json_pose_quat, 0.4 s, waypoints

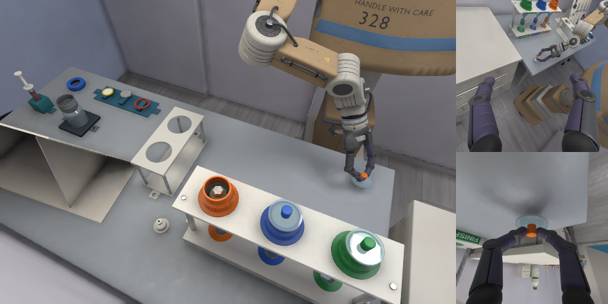R 382 9 47, 39 43 -82, -74 67 0, 13, tips 0 -16 146, 0 14 146. L 273 339 358, 40 -68 -61, -63 -69 36, 126, tips 0 75 146, 0 -74 147. Base. Camera 859 -237 688, -57 -17 -80, -27 96 -2
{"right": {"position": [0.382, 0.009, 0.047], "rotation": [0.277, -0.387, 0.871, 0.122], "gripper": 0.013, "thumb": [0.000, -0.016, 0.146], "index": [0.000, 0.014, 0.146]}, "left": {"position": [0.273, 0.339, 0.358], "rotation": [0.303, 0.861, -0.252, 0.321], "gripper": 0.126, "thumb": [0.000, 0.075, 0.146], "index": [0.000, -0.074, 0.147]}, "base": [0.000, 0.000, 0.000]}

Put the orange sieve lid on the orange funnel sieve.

{"right": {"position": [0.442, -0.086, 0.155], "rotation": [0.290, -0.290, 0.907, 0.093], "gripper": 0.000, "thumb": [0.000, -0.007, 0.142], "index": [0.000, 0.002, 0.141]}}
